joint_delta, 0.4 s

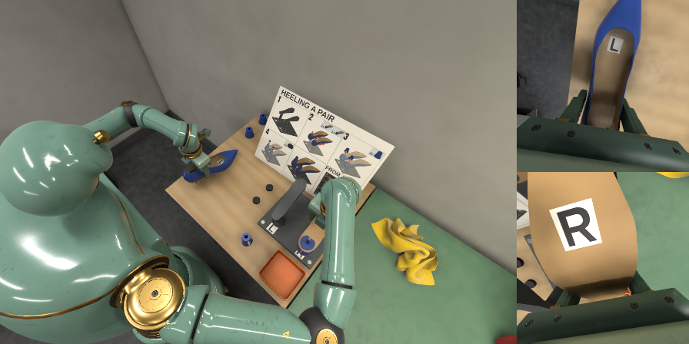R joints 87 62 -66 96 127 -125 77, 523 -380 906, -1 -1 -100, -1 -100 1, 64. L joints 80 29 -74 120 120 -130 133, 421 86 853, 3 -1 -100, 0 -100 1, 56. Torso joints 227. Base. Camera 215 -406 1622, 38 36 -85, 67 -74 -1

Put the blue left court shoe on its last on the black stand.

R500497499493503498498529 L499499499498498499498490
